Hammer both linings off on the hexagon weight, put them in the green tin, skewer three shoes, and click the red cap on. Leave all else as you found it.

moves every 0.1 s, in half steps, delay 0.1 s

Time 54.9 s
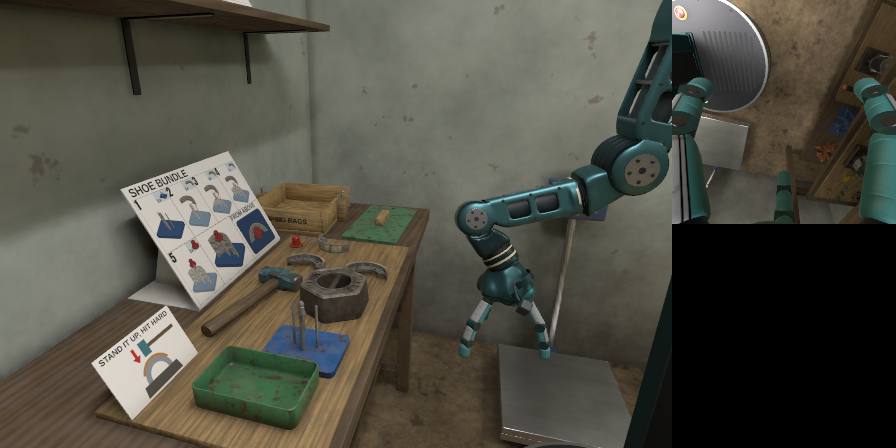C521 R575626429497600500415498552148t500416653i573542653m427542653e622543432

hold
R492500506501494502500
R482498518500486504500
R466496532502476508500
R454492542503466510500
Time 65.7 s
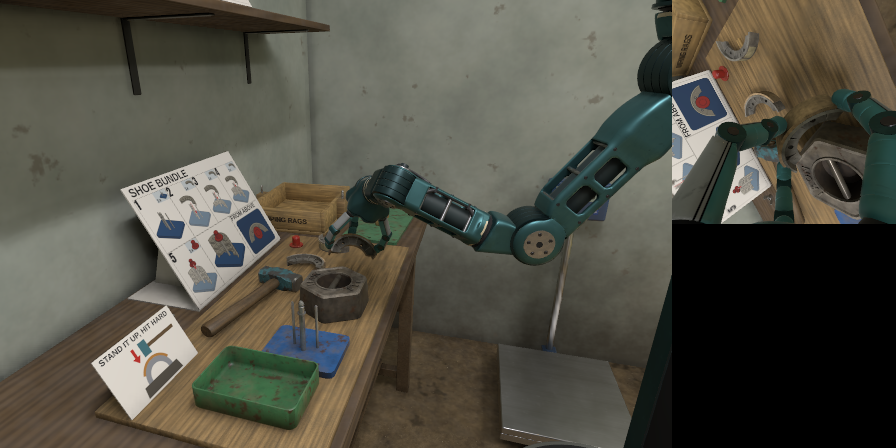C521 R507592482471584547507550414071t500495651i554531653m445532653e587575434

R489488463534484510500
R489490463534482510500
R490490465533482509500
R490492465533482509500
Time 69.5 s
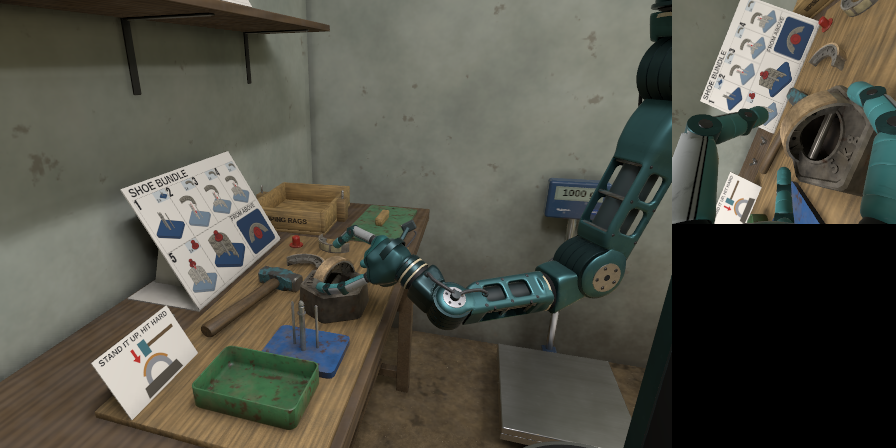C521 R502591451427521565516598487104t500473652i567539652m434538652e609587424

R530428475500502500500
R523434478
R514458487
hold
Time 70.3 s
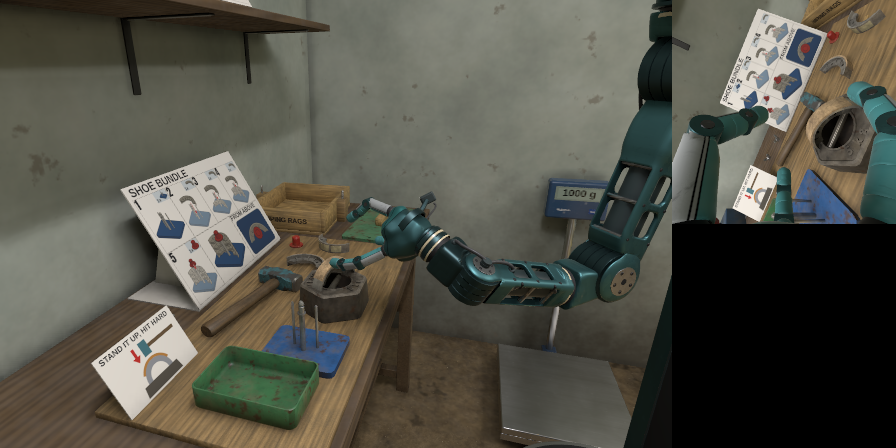C521 R508577445428521566516598486104t500472653i567539652m434538652e615588424

R492478520477504540500i489494500m511494500
R488474526471506547500t500495500i489494500m511494500
R487470528470508552500i489494500m511494500
R487470528469508555500i489494500m511494500
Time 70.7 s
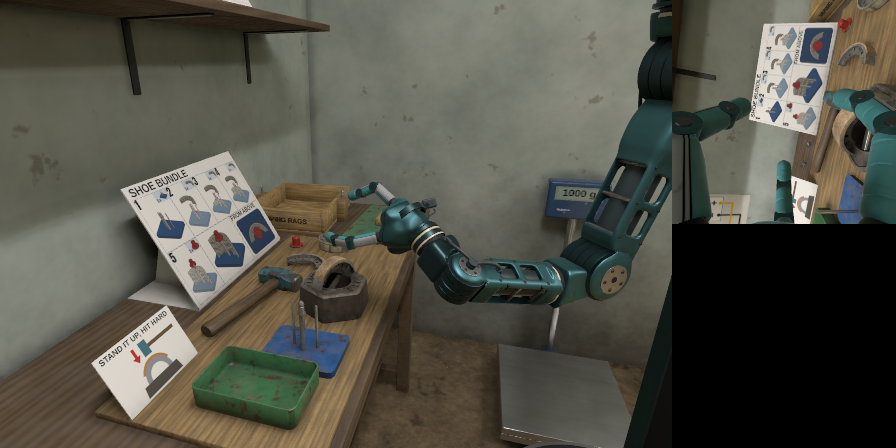C521 R506571450425510566485594469096t500454652i554531652m448530652e611587423

R487470528469508555500i489494500m511494500
R485472529469508555500t500504499i496498500m504497500
R485474529469508555500t500515497i484491497m516491497
R483474530470508554500t500499500i497498500m502499500
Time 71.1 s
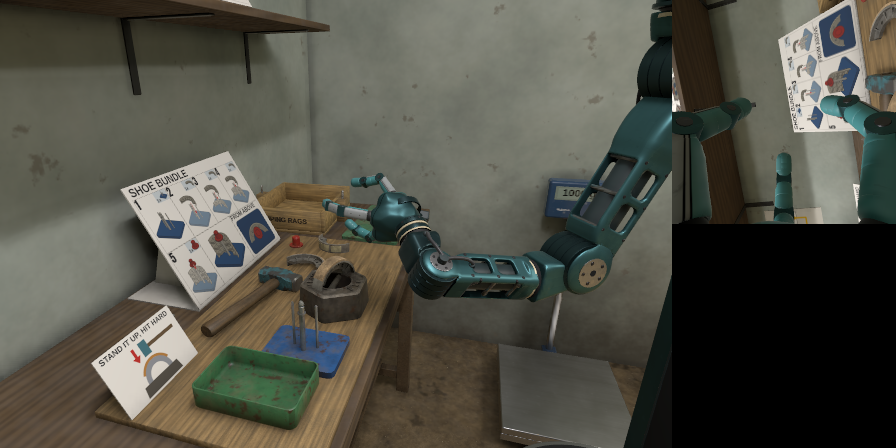C521 R503565456428495569448570451078t500456652i543525652m458524652e601583422

R483474530470506554500t500495501
R483476528470506554500
R484478527469508555500
R485476529469508555500
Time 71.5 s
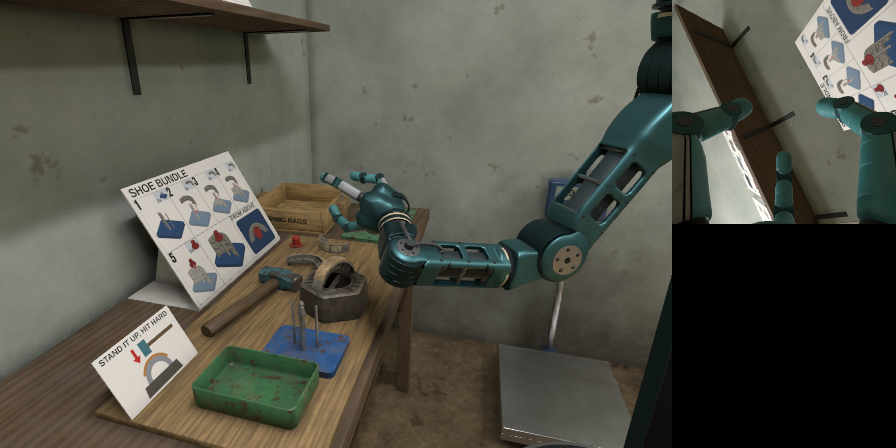C521 R500559463436482575424532443075t500454652i540523652m460523652e590577421

R485478529470508554500
R484480527470508554500
R484480527471510556500
R486482527471510556500
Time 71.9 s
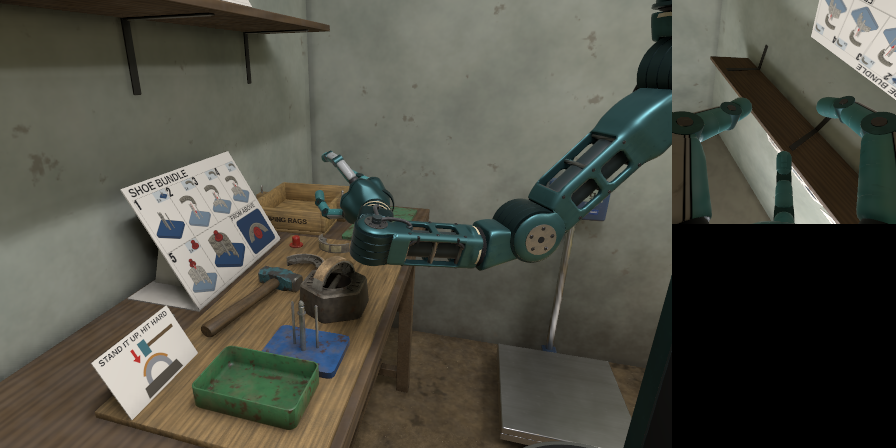C521 R497554469450476583417486446076t500454652i540523652m460523652e578568421

R488484526470510554500
R489488523470512554500
R491490522471514556500
R494494520473516555500
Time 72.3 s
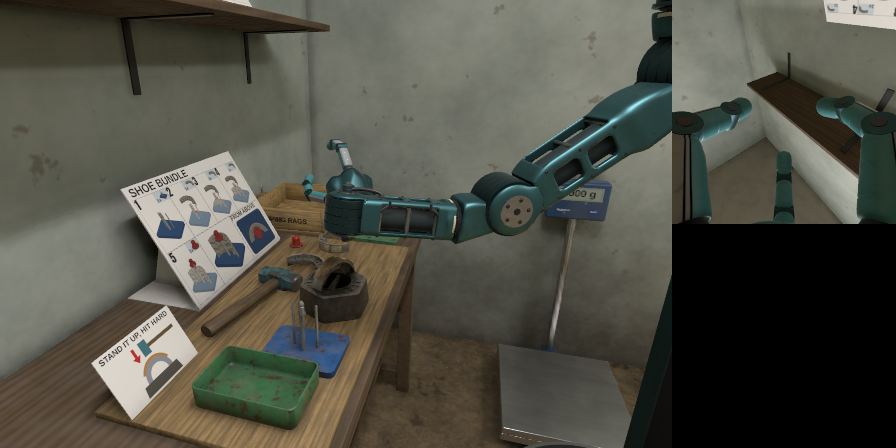C521 R495552475468477592428443461076t500454652i540523652m460523652e568556422

R497496517472518553500
R500496513471520551500
R503494512469524550500
R506494508468526549500
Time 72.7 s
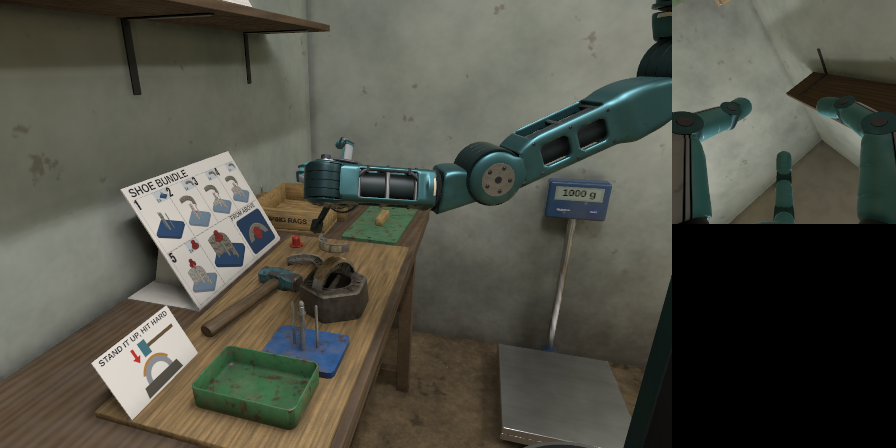C521 R495551478489487599453413484076t500454652i540523652m460523652e560543423

R507494505470528548500
R509494505469528546500
R508492503468530544500
R509492500468532544500
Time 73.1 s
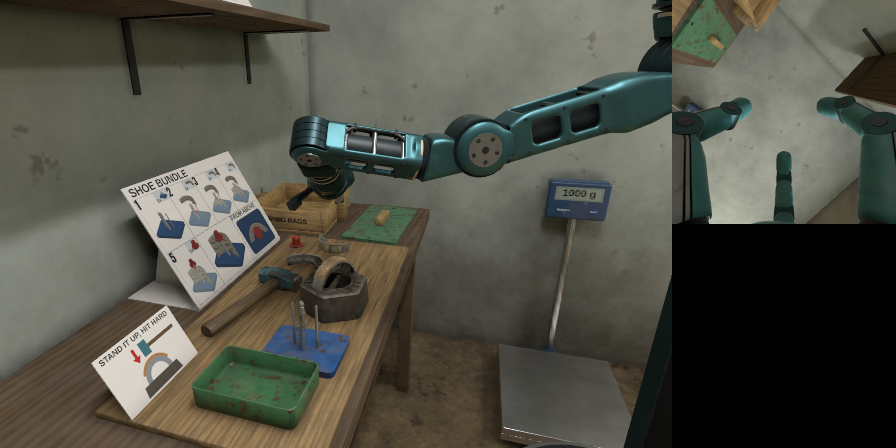C521 R498551479511510599485402512076t500454652i540523652m460523652e555532426

R509490500467536542500
R507490501466536541500
R504488498467538538500
R502490499467538538500
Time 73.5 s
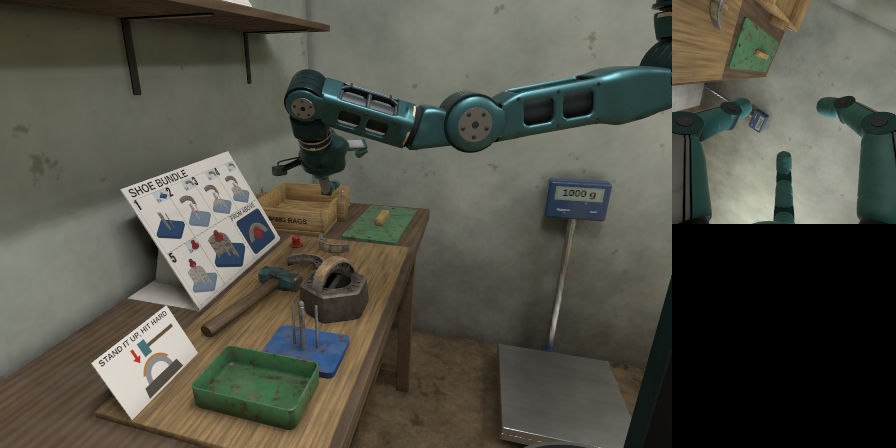C521 R500550479528539588522409534076t500454652i540523652m460523652e553524432

R499488498466540536500
R497490499465540534500
R496488500465540534500
R494490501465542534500
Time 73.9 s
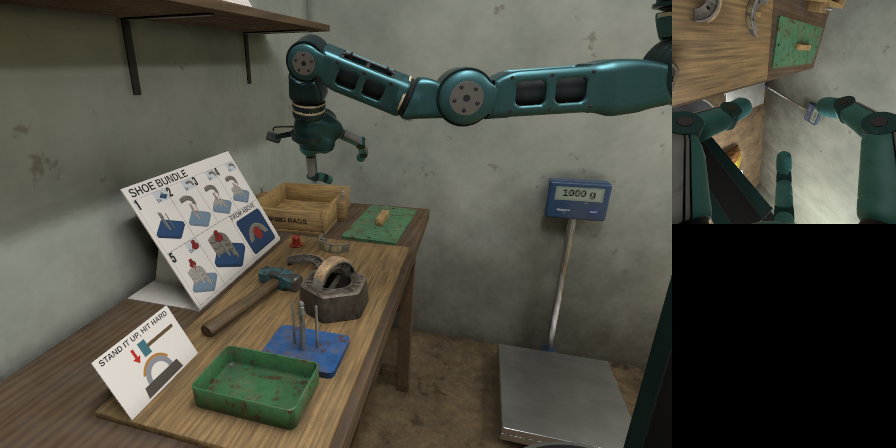C521 R500548478537567564555429543076t500454652i540523652m460523652e552514439

R491488500465542533500
R488488499464542531500
R487488500463542529500
R485490501465544528500
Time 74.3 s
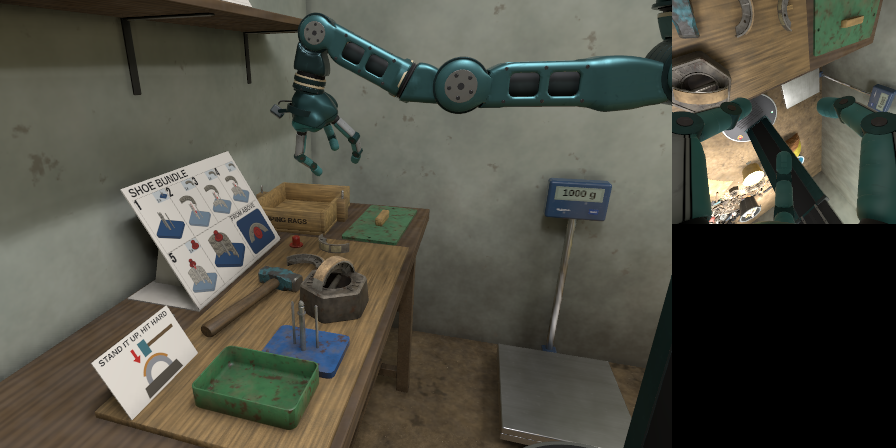C521 R497546476533589532582456536076t500454652i540523652m460523652e553510449

R483490502465544528500
R483492502466540525500
R486494502472532520500
R490494503480524514500
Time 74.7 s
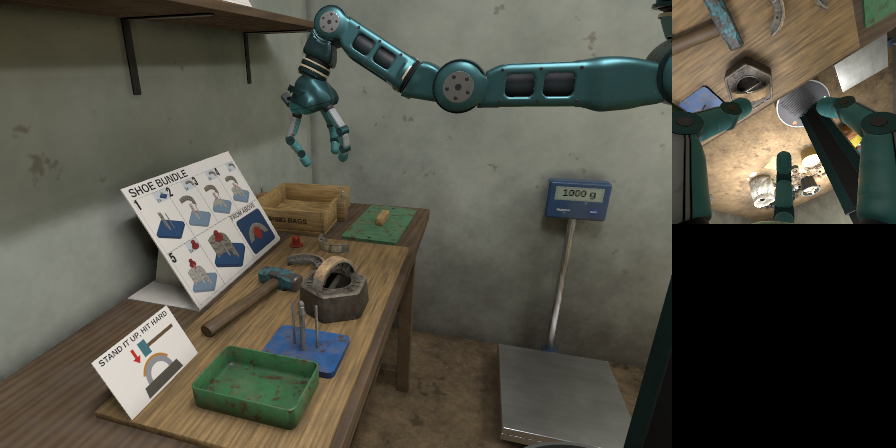C521 R494544476520598500597480516076t500454652i540523652m460523652e555511458

R496496500490512507500
R499500498496504502500
hold
R500500500
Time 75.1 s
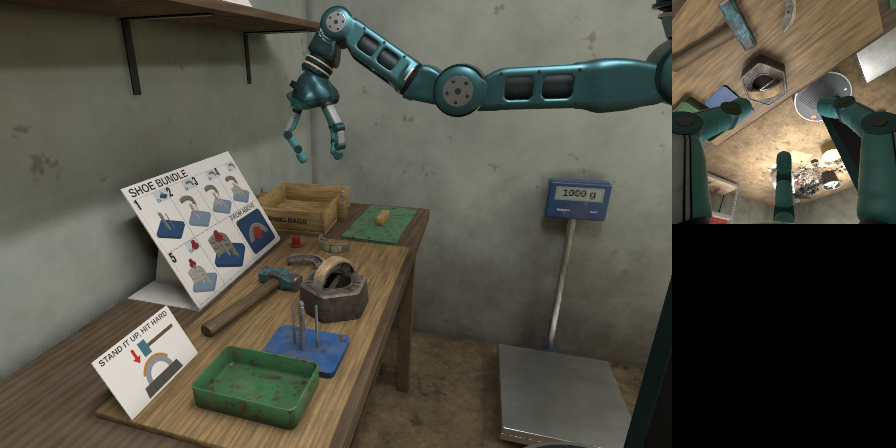C521 R493544476515599492599486510076t500454652i540523652m460523652e557513461

hold
B501500500
B509500500
B523500500
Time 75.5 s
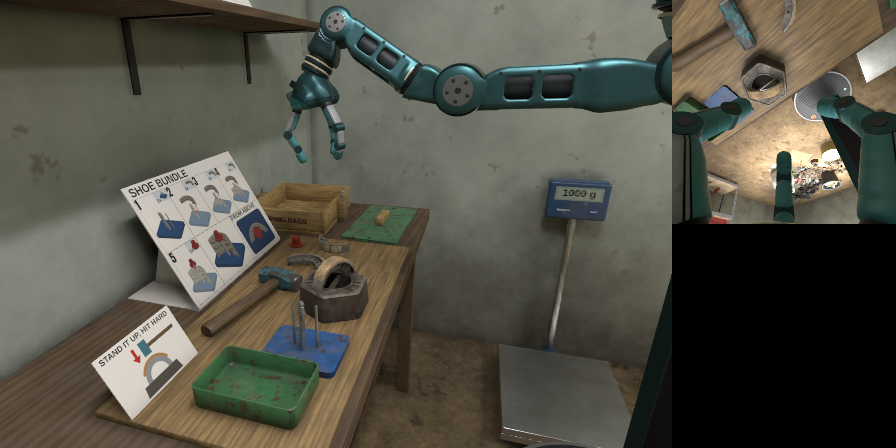C521 R492544476515598492598486510076t500454652i540523652m460523652e557513461

R493504499500500500500 B539500500
R487510500 B549500500
B553500500
B550500500
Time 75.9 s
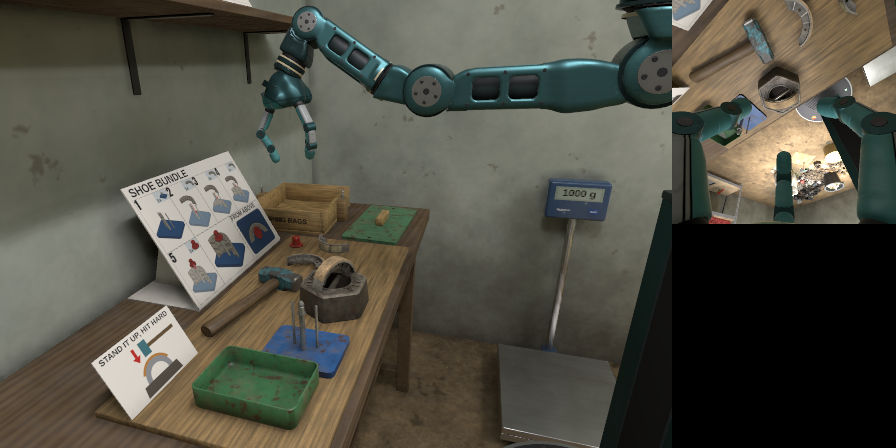C521 R475544476515599492599486510076t500454652i540523652m460523652e542513461

B540500500
B525500500
hold
hold
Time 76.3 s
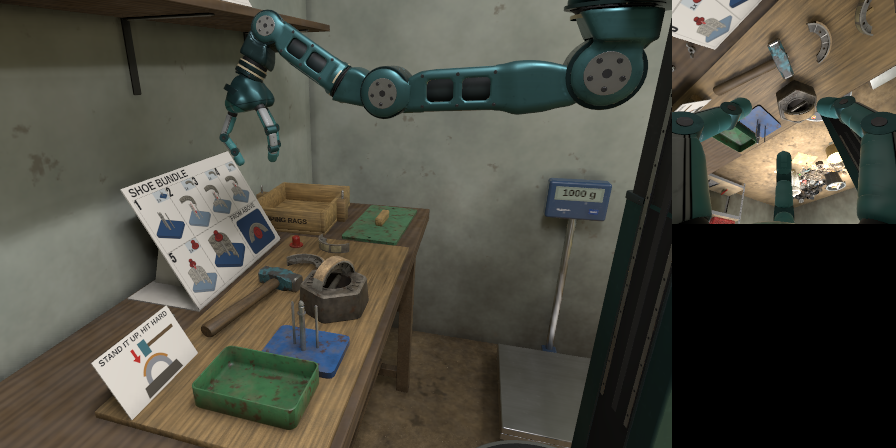C521 R459545477516598492598485510076t500454652i540523652m460523652e525513462

hold
hold
hold
hold
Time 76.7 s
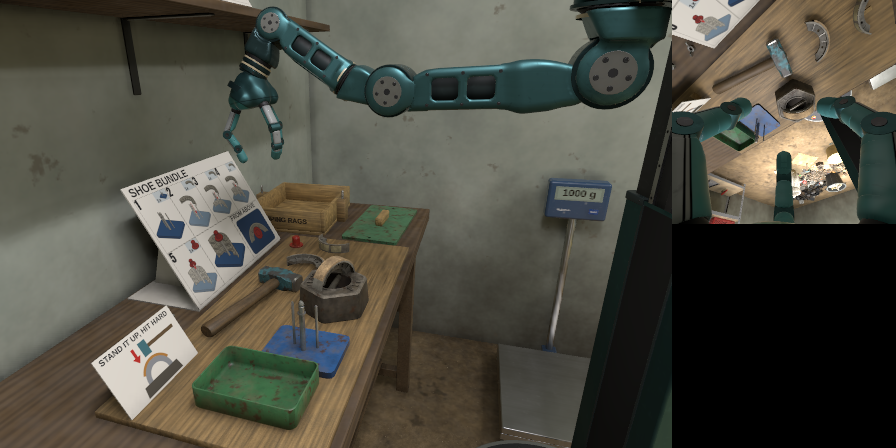C521 R461544477515599492599486510076t500454652i540523652m460523652e525513462

R500504500
R503508501e500510500
R503518501e500520500
R500530500e500530500
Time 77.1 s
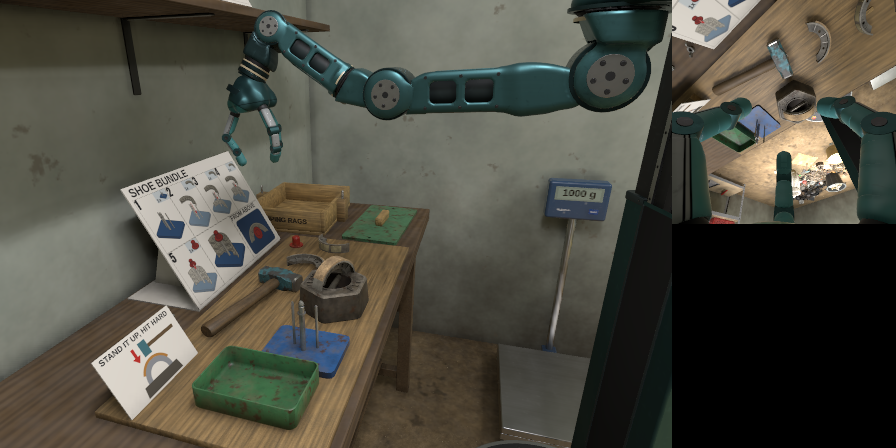C521 R461546477515599492599486510076t500454652i540523652m460523652e525514462

R497538499e500538500
R499548498e500548500
R500554500e500554500
R500556500e500554500
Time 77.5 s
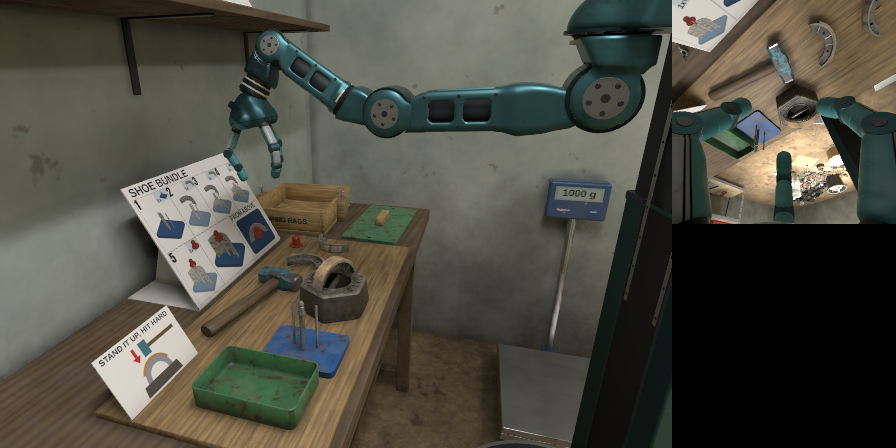C521 R461555477515599492599486510076t500454652i540523652m460523652e525522462

R500550500e500550500
R500546500e500546500
R500544500e500544500
R500542500e500544500
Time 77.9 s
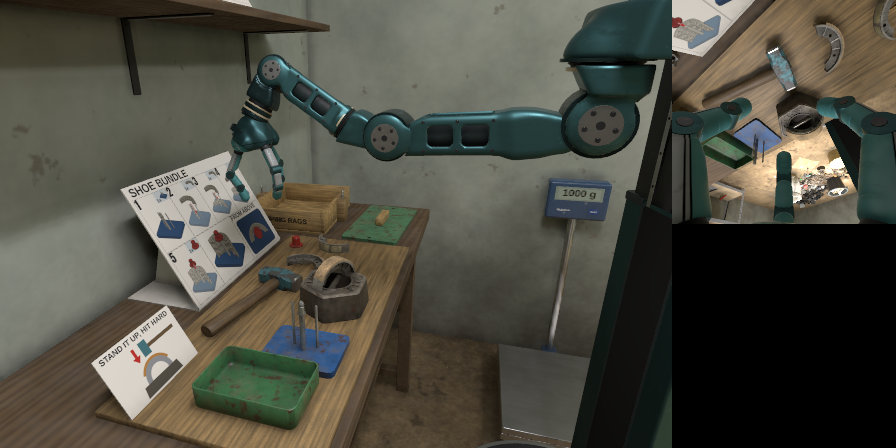C521 R461566477515599492599486510076t500454652i540523652m460523652e525533462

R502542499e500546500
R502544499e500546500
R500542500e500542500
R498542501e500540500
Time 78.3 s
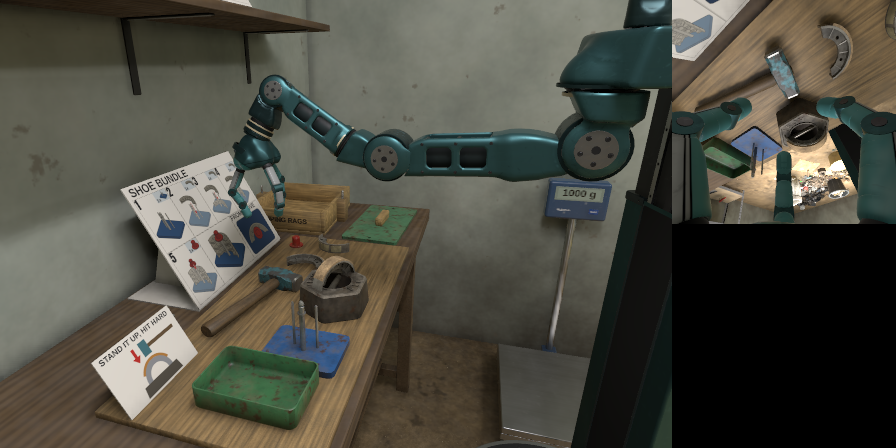C521 R461575477515598492598486510076t500454652i540523652m460523652e525543462

R500544500e500544500
R500544500e500544500
R500542500e500544500
R500544500e500544500
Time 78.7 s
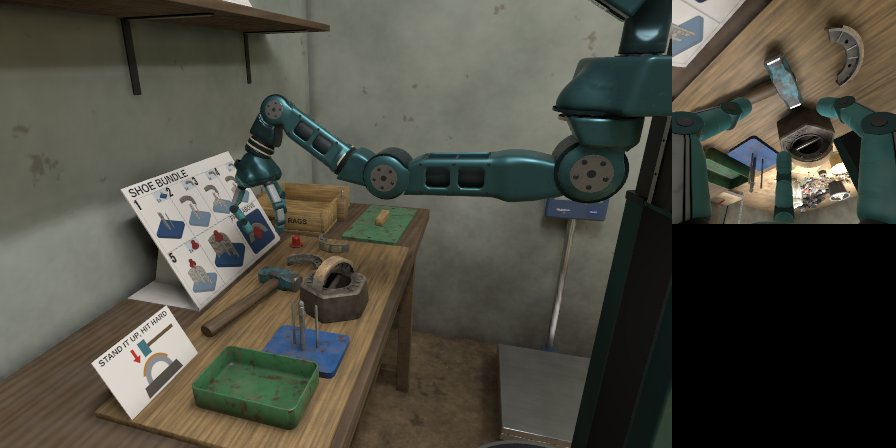C521 R461585477515599492599486510076t500454652i540523652m460523652e525552462

R500542500e500542500
R500544500e500544500
R500546500e500546500
R500546500e500546500
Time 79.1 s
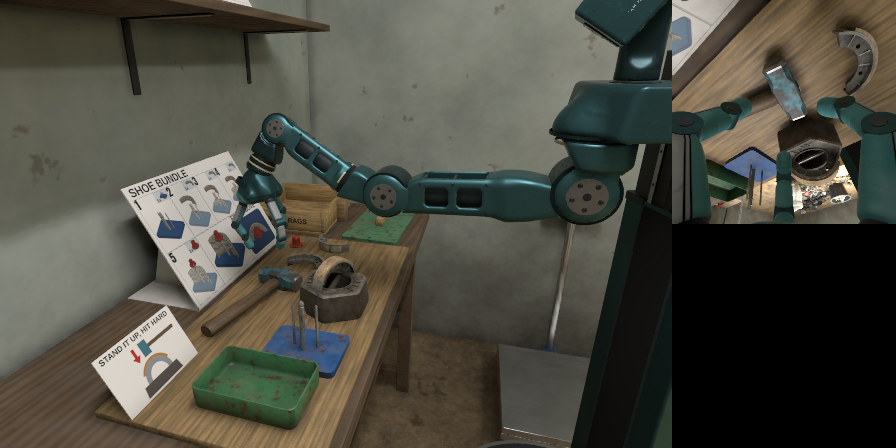C521 R461594477515599492599486510076t500454652i540523652m460523652e525561462

R500540500e500542500
R500534500e500538500
R502526499e497528499
R502516499
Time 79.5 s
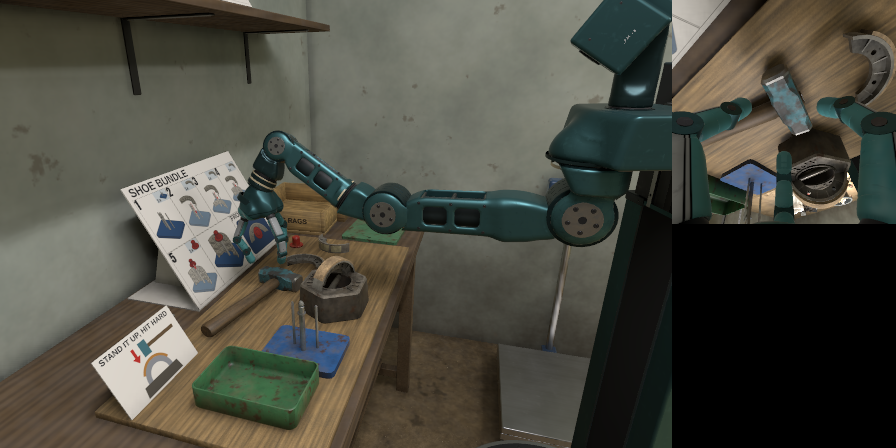C521 R461602477515599492599486510076t500454652i540523652m460523652e525571462

Re500508500
hold
hold
hold
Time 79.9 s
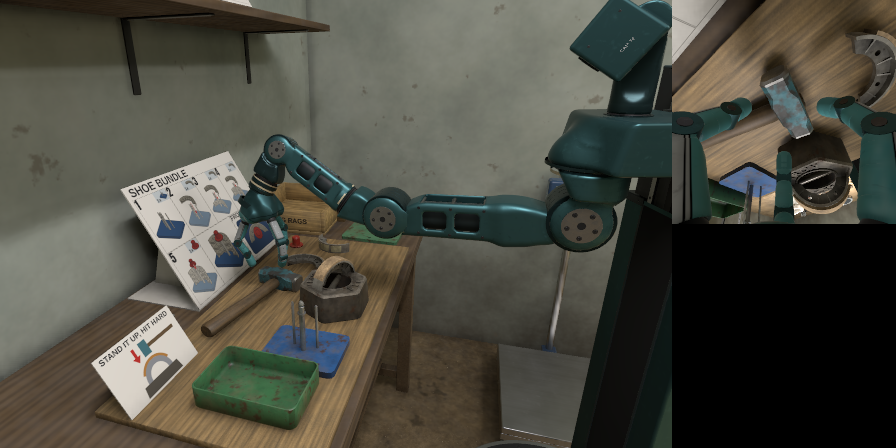C521 R461603477515599492599486510076t500454652i540523652m460523652e525573462

R499504498
R501520497
R504536494500502500500
R506548495
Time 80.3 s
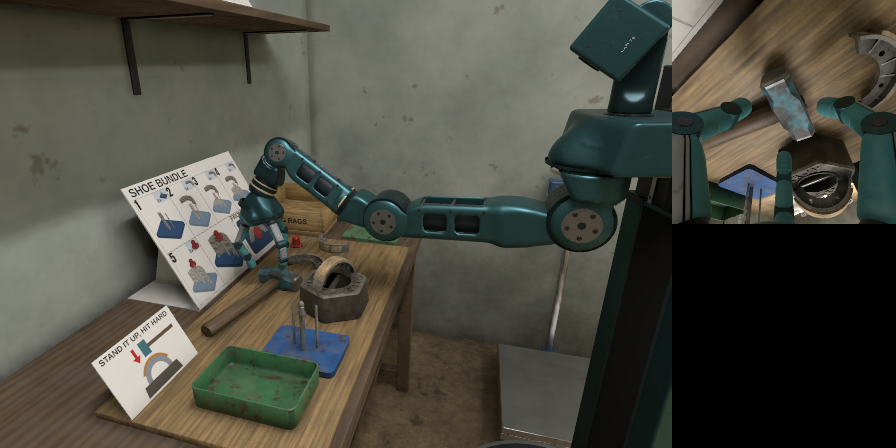C521 R461606477515598492599486509076t500454652i540523652m460523652e525574462

R506550495
R507544497
R505534497
R504518498
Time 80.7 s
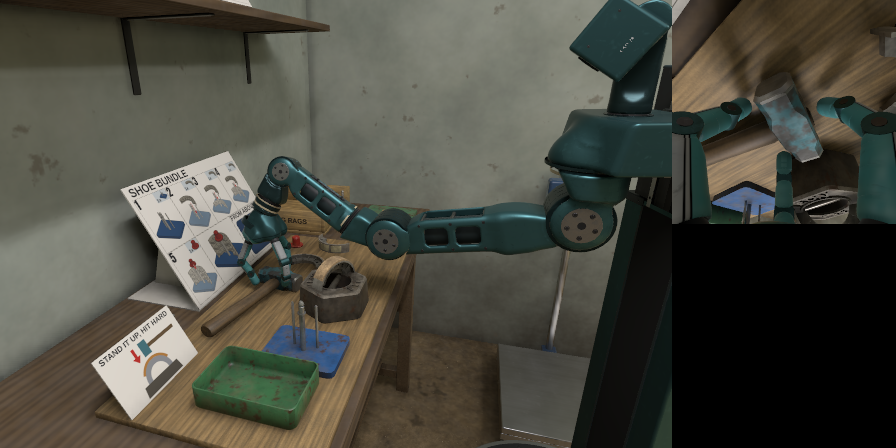C521 R462616476515599492599486509076t500454652i540523652m460523652e526584461

hold
hold
R500502500t500503500i498499500m502499500
Rt500508500i493496500m507496500
Rt500512500i490494500m510494500
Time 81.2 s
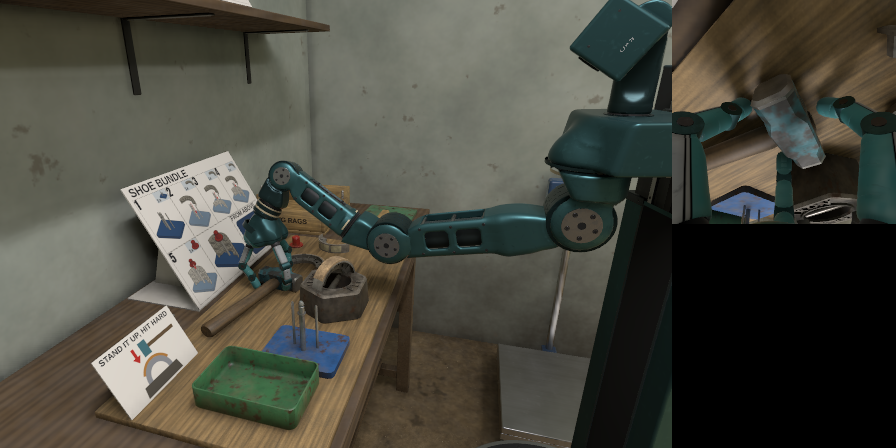C521 R462617476515599492599486509074t500455652i539523652m461523652e527587461

Rt500512500i490494500m510494500
Rt500512500i490494500m510494500
Rt500512500i496498500m510494500
R500500500t500512500i501500499m511494499
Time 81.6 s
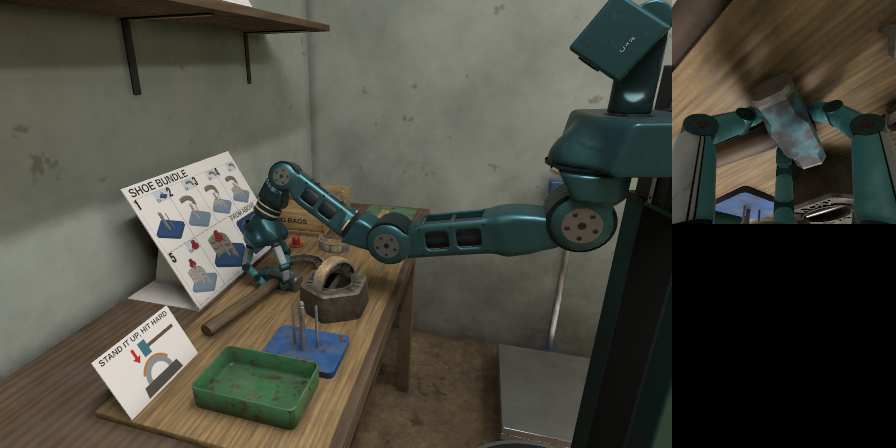C521 R462617475515599492599486509050t500471652i531518653m469518653e527587461

Rt500499500m513493499
Rt500501499i496497499m505497499
Rt500513494i478487492m515491492
Rt500526487i465480483m530483480
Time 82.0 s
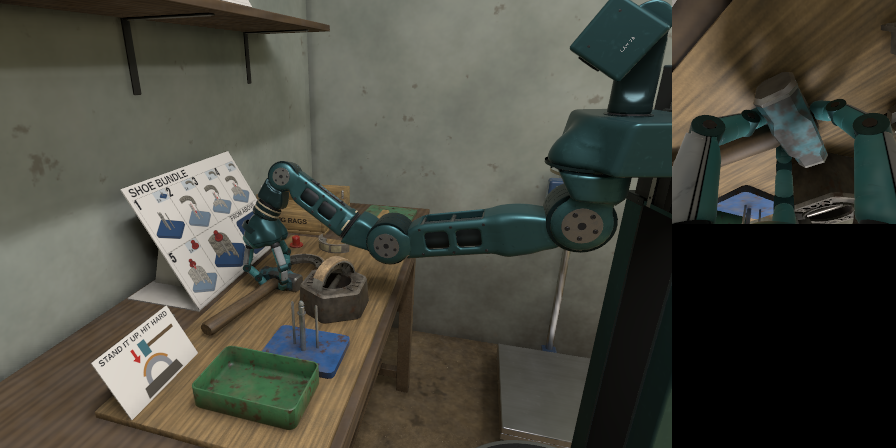C521 R462617475515598491599486509045t500475652i533519653m475515654e527587461

Rt500531482i457475473m539477471
Rt500528484i456475473m537479473
hold
Rm536480474
Ri457476474m536480474
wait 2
Ri456476473m536480474
Ri456476473m536481474
Ri457476473m537481474
Ri457476473m537481474
Ri457476473m537481474
Ri456476473m537481474
Ri456476473m537481474
R502492504i457476473m537482474
R502470504i457477473m537482474
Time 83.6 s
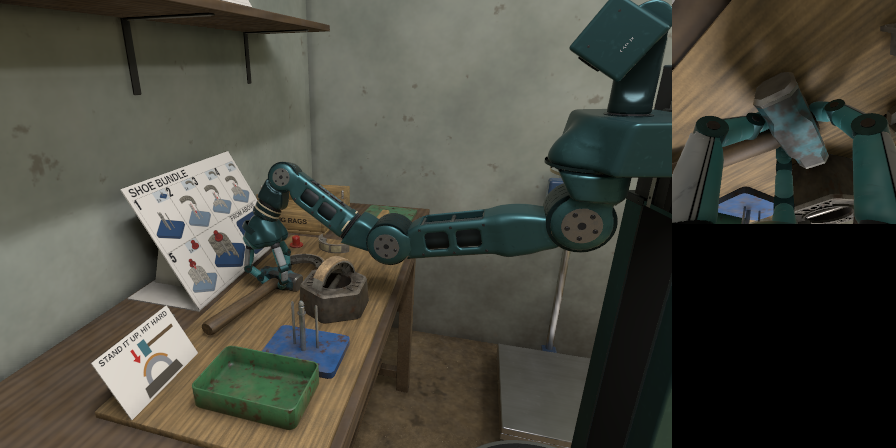C521 R462618475515599492599485509038t500480651i532518652m477513652e527587461

R500442504499500503500i456476473m537482475
R506424513497494512500i456476473m537482475
R516420524495488522500i456477473m537482475
R525438530493484528500i456477473m537482475
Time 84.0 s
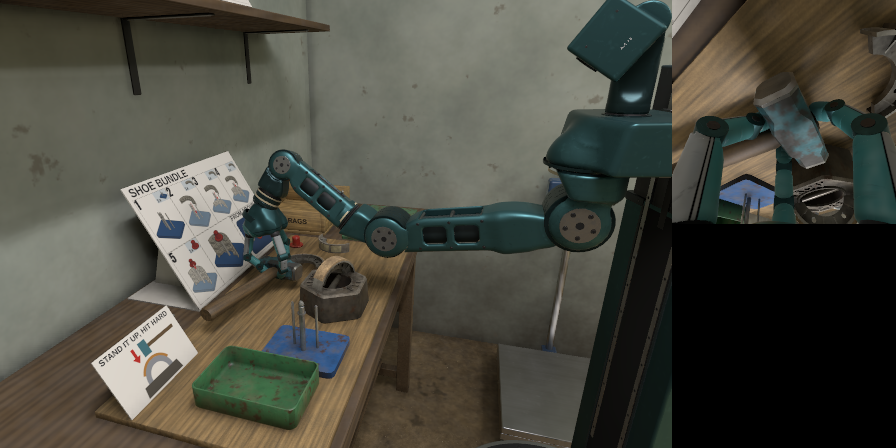C521 R463609477512599491599489510038t500480651i532518652m477513652e527583462

R529458528493482532500i456477473m537483475
R537472522493480532500i456477473m537483475
R542472518493480532500i456477473m537483475
R547472515491482533500i456477472m537483475
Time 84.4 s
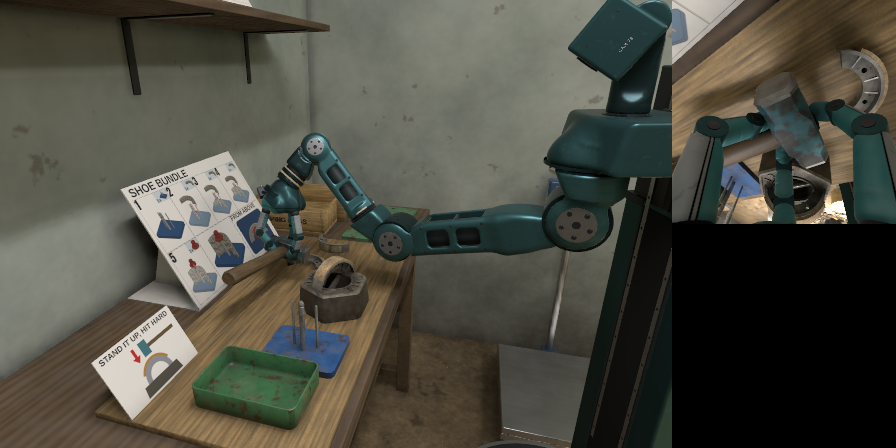C521 R468600482491599487597512523038t500480651i532518652m477513652e533591471

R551474513491482533500i456477472m537483475
R552474511492482530500i456477472m537484475
R551476509492482530500i456477472m538484475
R553476508491482533500i456477472m538484475
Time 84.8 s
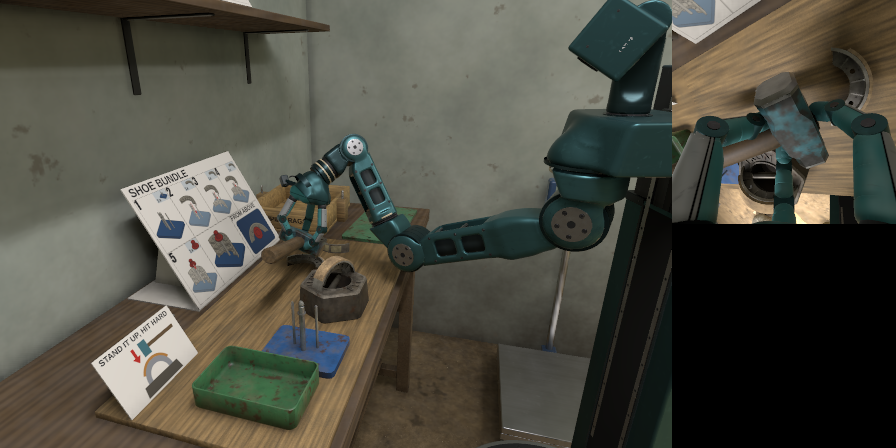C521 R477596485470593480587535535038t500480651i532518652m477513652e542601478

R553478508491482533500i456477472m538484475
R554478507493482532500t500526485i456477472m538484475
R554482505494482534500i456477472m538484475
R554484505494482534500i456477472m538484475
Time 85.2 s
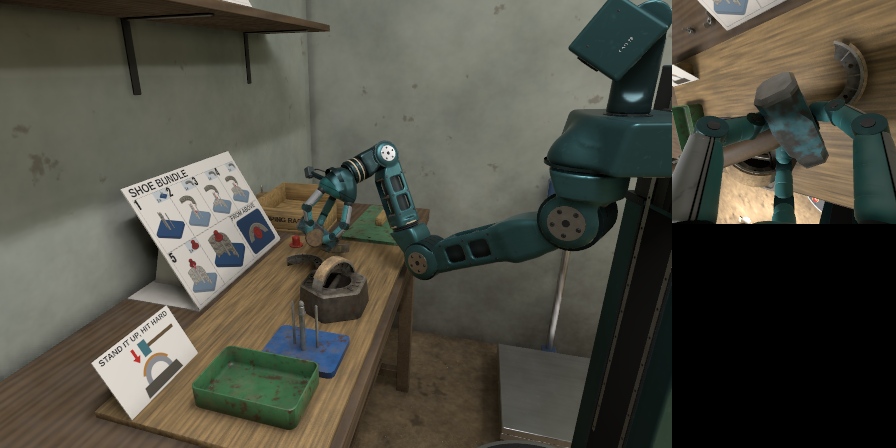C521 R488592486452583471571556543038t500481651i532518652m477513652e553610484

R555488503494482534500i456477472m538484475
R554492501494482534500i455477472m538484475
R553498499494484534500i455477472m538484475
R552504497496484533500t500525485i455477472m538485475
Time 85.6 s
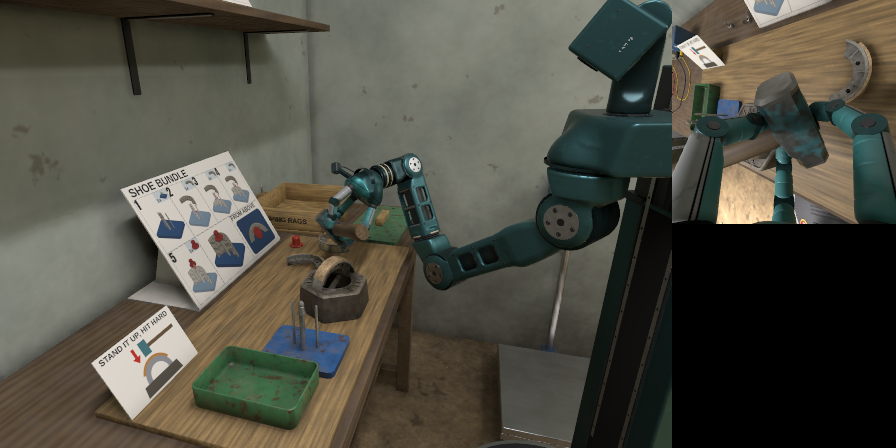C521 R499590487437567461548573549038t500481651i532518652m477513652e566618487

R550514494499484534500i455478472m538485476
R548520490499484534500i455478472m538485476
R547526486499484534500i455478472m538485476
R545530487501484535500t501525486i455478472m538485476
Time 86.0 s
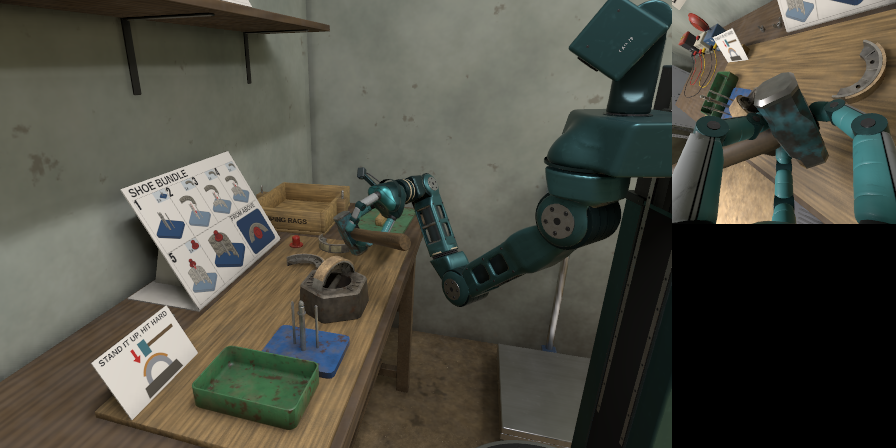C521 R509593485427549453522583552038t500481650i532518652m477513652e576628483

R544532486501486535500i455478472m538485476
R544532486501486535500i455478472m538485476
R543532484501486535500i455478472m538485476
R536528487500488529500t501524486i455478471m538485475
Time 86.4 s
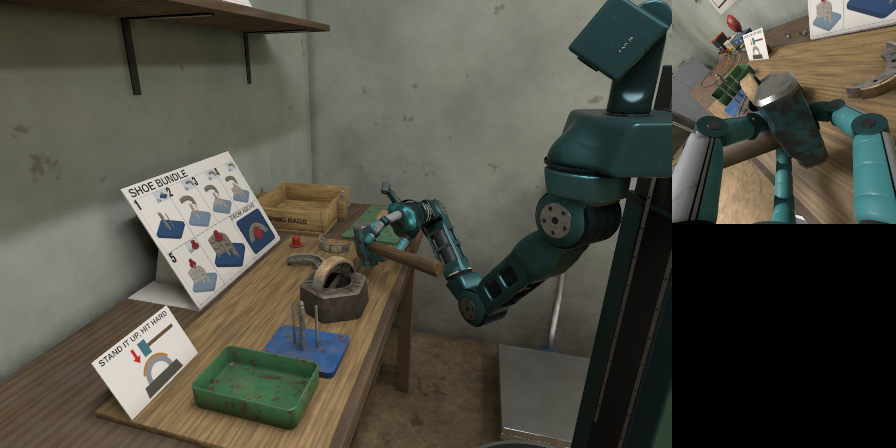C521 R518600482422530445495584554038t500481650i532518652m477513652e585637475

R526520490501492521500i455478472m538485476
R514510493502496513500i455478472m538485476
Ri455478472m538486476
Ri455478472m538486476
